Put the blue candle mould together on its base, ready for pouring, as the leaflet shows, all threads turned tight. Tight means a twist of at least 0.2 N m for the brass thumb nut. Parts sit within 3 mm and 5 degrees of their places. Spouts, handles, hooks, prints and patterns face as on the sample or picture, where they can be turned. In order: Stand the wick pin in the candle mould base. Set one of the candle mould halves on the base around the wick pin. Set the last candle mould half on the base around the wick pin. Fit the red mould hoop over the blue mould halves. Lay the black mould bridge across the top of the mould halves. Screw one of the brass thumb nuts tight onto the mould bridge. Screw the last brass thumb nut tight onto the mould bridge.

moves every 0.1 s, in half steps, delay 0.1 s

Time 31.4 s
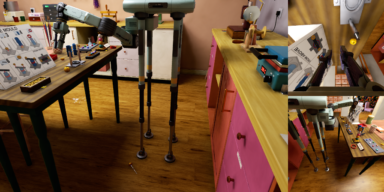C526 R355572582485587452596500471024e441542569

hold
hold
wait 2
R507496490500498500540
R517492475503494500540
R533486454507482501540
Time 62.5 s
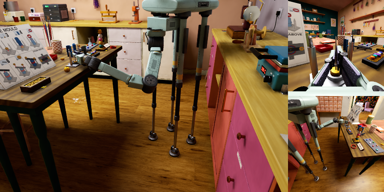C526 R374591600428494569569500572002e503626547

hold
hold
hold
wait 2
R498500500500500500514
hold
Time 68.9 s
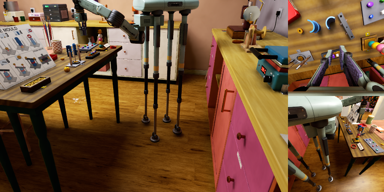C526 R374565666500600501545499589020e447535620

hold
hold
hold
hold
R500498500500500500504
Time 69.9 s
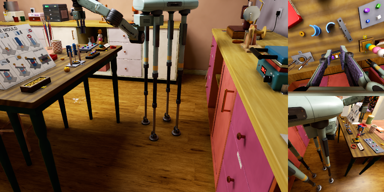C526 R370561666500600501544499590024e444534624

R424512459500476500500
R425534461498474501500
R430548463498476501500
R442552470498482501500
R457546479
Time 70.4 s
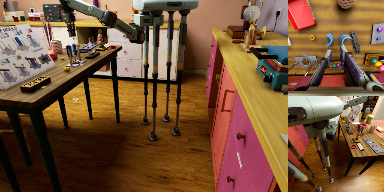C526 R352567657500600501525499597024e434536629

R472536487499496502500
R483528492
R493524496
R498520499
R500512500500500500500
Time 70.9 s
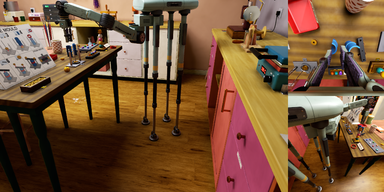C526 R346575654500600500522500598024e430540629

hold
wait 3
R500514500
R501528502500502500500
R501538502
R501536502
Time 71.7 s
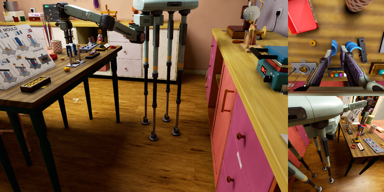C526 R347579654500600500522500597024e430542628

R502532501
R500526500
R500516500
hold
hold
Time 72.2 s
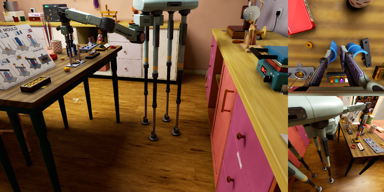C526 R347587654500600500523500597024e431545626

R500498500500500500476
hold
hold
hold
hold
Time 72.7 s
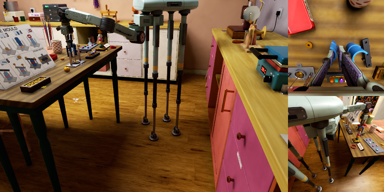C526 R347586654500600500523500597008e431545626

hold
hold
hold
hold
hold
R500486500
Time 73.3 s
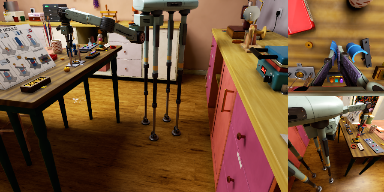C526 R347586654500600500523500597005e431545626

R501468498
R511444493500506500500
R523428485500516500500
R546422473500532500500
R567426459500548500500
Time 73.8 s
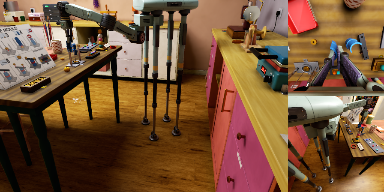C526 R350574652500600500530500595005e432541627

R588444451500564500500
R597466446500572500500
R599482439499576498500
R600490433501576498500e588516459
R591500425501576498500e591510469
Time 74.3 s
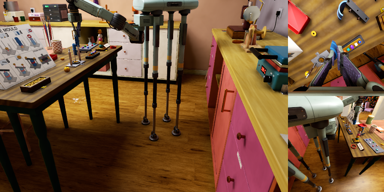C526 R372563639499600500578501563005e450540618

R582508415499576498500e594500478
R559520407499572498500e574510482
R534530406500562500500e551508488
R508544402500550500500e524518489
R490550405500534500500e499526490
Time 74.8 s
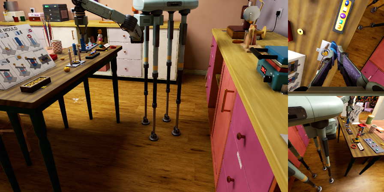C526 R388568617500600501600500507005e470542612

R478548419498518501500
R475540439
R477528461498502501500
R480520479
R481516493
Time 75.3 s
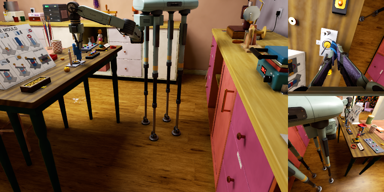C526 R383577600501600501600500495005e468548610

R482512501
R487508504
hold
hold
hold
hold
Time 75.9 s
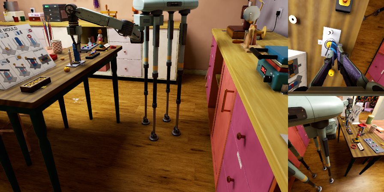C526 R380580600500600501600500495005e465549610

R498500501
R494500502
R492502502
R490502501
R492504500498500501500
R496506501
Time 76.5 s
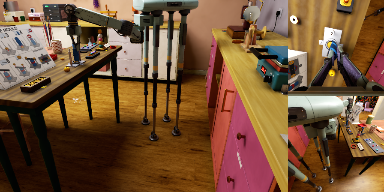C526 R379580600500600501600500496005e463549611

R500508500
R502510499
R500510500
R500510500
R500508500
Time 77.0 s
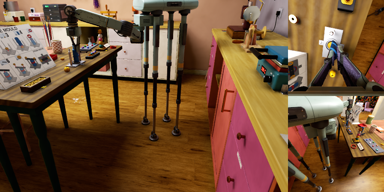C526 R378582600500600500600500496005e464550610

R500510500e502494501
Re505490503
R500504500
R500500500
hold
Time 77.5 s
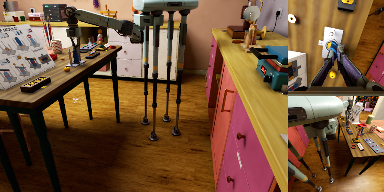C526 R378583600500600500600500495005e464549611

hold
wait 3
R502500499500500500510
R504500499500500500506
hold
R502498499
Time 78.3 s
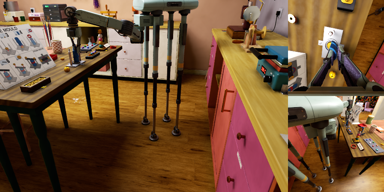C526 R379583600500600500600500495012e465549610

R500486500
R500472500
R500456500
R498450501
R497456505
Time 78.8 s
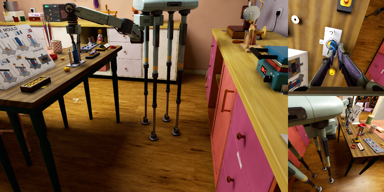C526 R379577600500600500600500496012e464547611

R495470512500498500512
R488478526500490500500
R483480542500480500500
R475480559500458500500
R474482563501440498500
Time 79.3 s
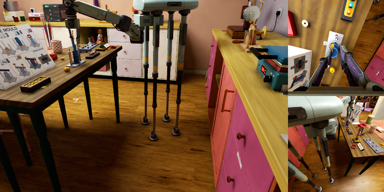C526 R376569607500600500600500506024e461542614

R477484558501428498500
R478488550500426500500
R479490545500424500500
R480490547500422500500
R482492547500422500500
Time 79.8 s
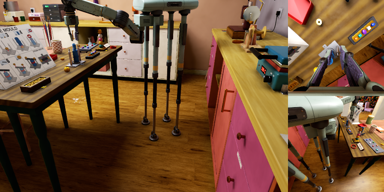C526 R370566621501600500577499564024e456535619

R481494545500422500500e485490512
R481498545500422500500e479502508
R481502545500424500500e481500507
R481506545500424500500e478506504
R481508545500422500500e479502506
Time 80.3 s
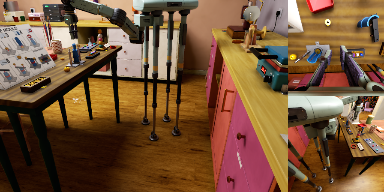C526 R365565632500600500519500598024e451533622

R479510543500422500500e477506506
R479506543500420500500e475504509
R479506543500424500500e477498513
R479506543500424500500e477500513
R479506543500424500500e472504512
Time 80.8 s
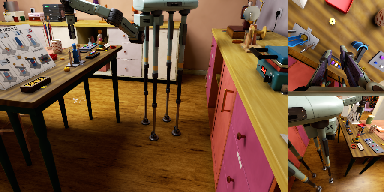C526 R360567643500600500453500588024e445533624

R477506544500422500500e473502514
R475508544500422500500e468508513
R473510551500422500500e465506518
R467514561500428500500e461502525
R462514573500436500500e450510528
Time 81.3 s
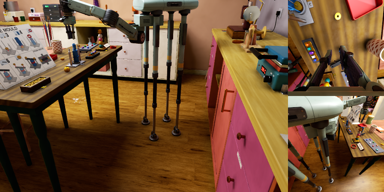C526 R354569655500600500408500539024e437534628

R462516573500458500500e446518529
R466518563500480500500
R475516544
R485514529
R492516515
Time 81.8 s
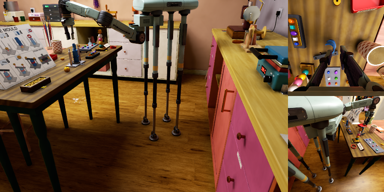C526 R346573671500600500401501514024e426536635

R497518503
R500512500
hold
hold
hold
hold
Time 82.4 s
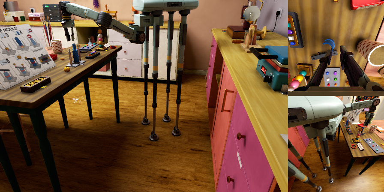C526 R345576672500600500401500514024e425538636

R505506496500498500500
R511514495500496500500
R515526494500494500500
R513532496502492499500
R510532497
R504528499
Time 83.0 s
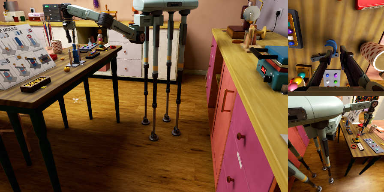C526 R347581671500600500401500510024e427539632

R500522500
R500518500
hold
R500504500
hold
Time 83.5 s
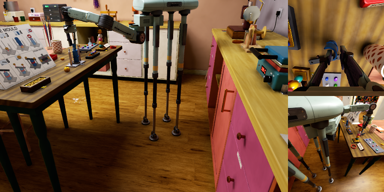C526 R348586671500600501400500510024e428541631

R500500500500500500476
hold
hold
hold
hold
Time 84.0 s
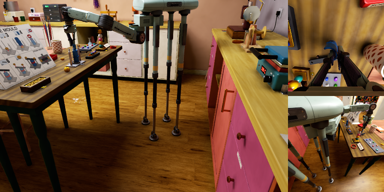C526 R348586671500600501400500510006e428541631

hold
hold
hold
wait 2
R500488500
R499472498
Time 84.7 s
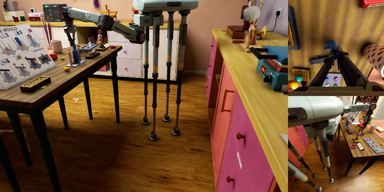C526 R348586671500600501400500510005e428541631

R502450491500502500500
R504436478498506501500
R508426454499516502500
R513430434500526500500
R520444416502534499500
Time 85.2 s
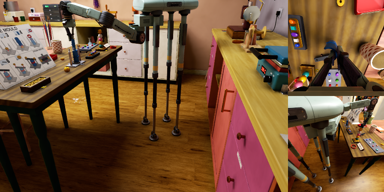C526 R349574666500600500401500515005e429536632

R524462406500536500500
R526482399500538500500
R528496399499538498500
R528504399499538498500
R526506399498538501500
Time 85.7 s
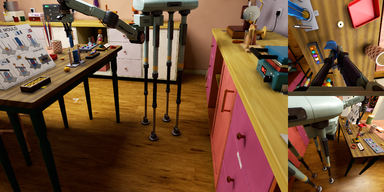C526 R355565643500600501411500545005e437537626

R526514399498538501500
R526526399500536500500
R526538406500526500500
R525542418500516500500
R523540433498508501500
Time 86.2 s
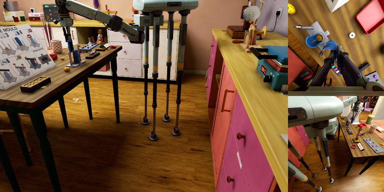C526 R362570617501600501428499570005e445542619

R521534449
R519526464
R515518479
R516512489
R515510496
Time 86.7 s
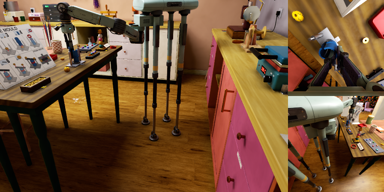C526 R367578605500600501431500572005e451547615

hold
R504502501
hold
hold
hold
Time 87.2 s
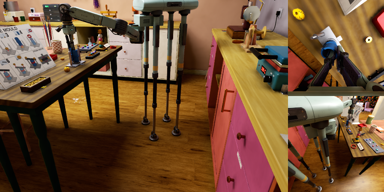C526 R369579604500600501431500572005e454548614

R500500500
R502502499
R504504499
R506504498
R504504499
R502506499
R500510500
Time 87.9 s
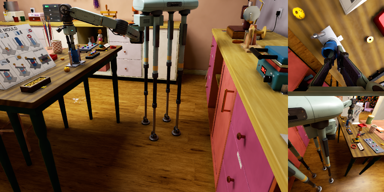C526 R370580604500600501431500572005e455548613

R500510500
R500510500
R500510500
R500510500
R500510500
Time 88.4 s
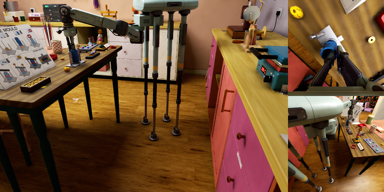C526 R370583604501600500431500572005e455549613

R500508500
R500500500
hold
hold
hold
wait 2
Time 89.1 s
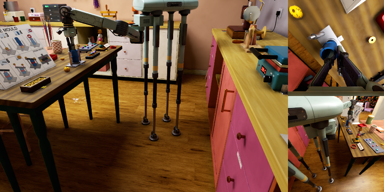C526 R370583604500600500431500572005e456549613

R498500501500502500510
R499500502500502500506
R499500502
R500498500
R500486500
R500472500
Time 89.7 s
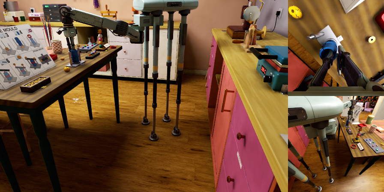C526 R370583604501600500431500573012e455549613

R500458500
R500450500
R501456502
R502470508500500500540
R510480522500500500540
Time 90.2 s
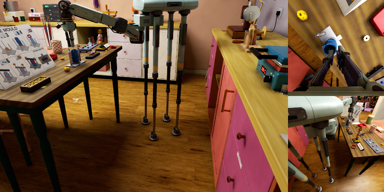C526 R370573605500600501431500573012e453545615

R519480540500500500540
R529474560500502500540
R537470575500506500540
R543470590500508500540
R547472595502512499533
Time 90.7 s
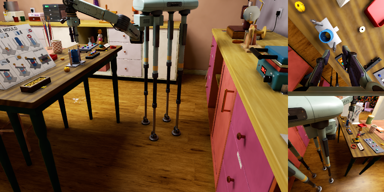C526 R375567616500600500433500574041e459541615

R552478600502516499500
R554484599502518499500
R556492597501518498500
R558500596501518498500
R560508598502520499500
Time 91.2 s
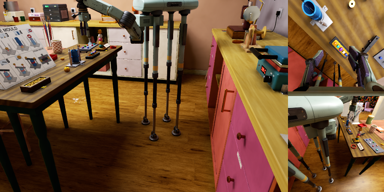C526 R388562641500600500443500582074e468537615

R561514595502520499500
R563516593502520499500e511506495
R563514595502520499500
R563510595502520499500
R562506597501520498500
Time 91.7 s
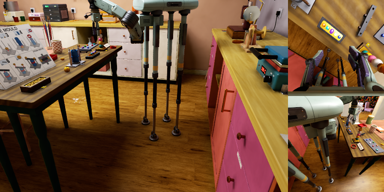C526 R404565665499600499458500591074e472537615

R557504601501520498500
R551504604502520499500
R541508605504520499500e445486519
R534514607504518499500e415496521
R522524608501516498500e383506528
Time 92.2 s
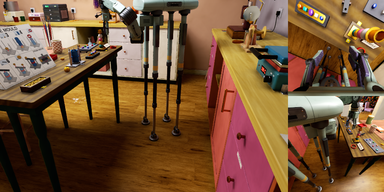C526 R418567690499600499474501597074e467531619

R515532608502514499500e364516540
R509544608502510499500e358524549
R504550598502506499500e371522558
R503558586e392524559
R502564568e404540551
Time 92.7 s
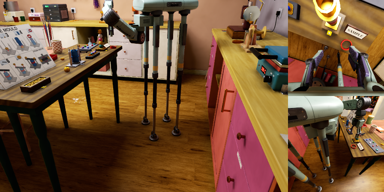C526 R422576717500600499484501599074e435534630

R500564546e432542533
R499556525
R499542511
R499528504
R500514500
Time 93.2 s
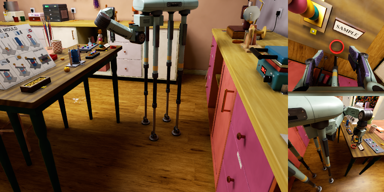C526 R422591728500600499485501599074e420540638

hold
R500500500
hold
hold
R500508500500504500500
R498520501500506500500
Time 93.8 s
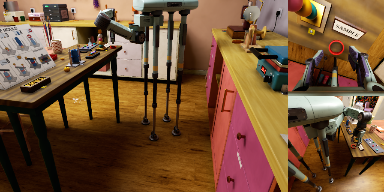C526 R422592728500600500485500599074e420541638

R499532502500508500500
R497536503500510500500
R498534501
R499528498
R500524500
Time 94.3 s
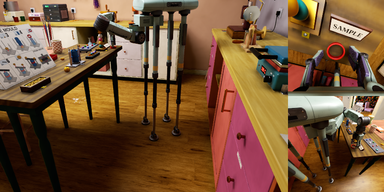C526 R421600728500600500491500600074e418544638

R500518500
R500510500
hold
hold
R500500500500500500460
R500500500500500500460
